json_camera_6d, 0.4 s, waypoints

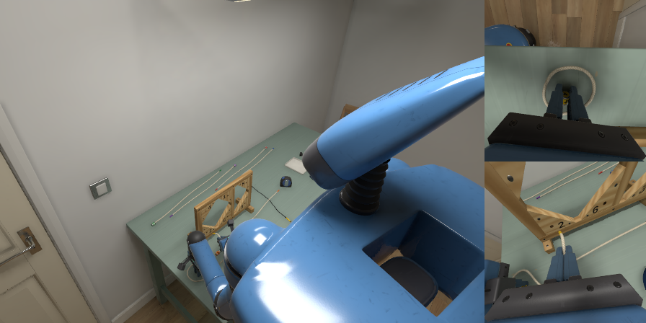R -101 370 1358, -47 13 87, 83 -26 49, 5. L -199 503 1316, -5 81 59, -61 -48 62, 14. Base. Camera 1215, 4 -80 -60
{"right": {"position": [-0.101, 0.370, 1.358], "rotation": [-0.294, -0.956, -0.017, 0.830, -0.264, 0.492], "gripper": 0.005}, "left": {"position": [-0.199, 0.503, 1.316], "rotation": [-0.787, 0.331, -0.520, -0.615, -0.485, 0.622], "gripper": 0.014}, "base": [0.000, 0.000, 0.000]}

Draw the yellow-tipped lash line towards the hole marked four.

{"right": {"position": [-0.085, 0.325, 1.323], "rotation": [-0.109, -0.991, -0.076, 0.922, -0.129, 0.364], "gripper": 0.000}, "left": {"position": [-0.196, 0.496, 1.307], "rotation": [-0.785, 0.334, -0.522, -0.617, -0.489, 0.616], "gripper": 0.027}, "base": [0.000, 0.000, 0.000]}
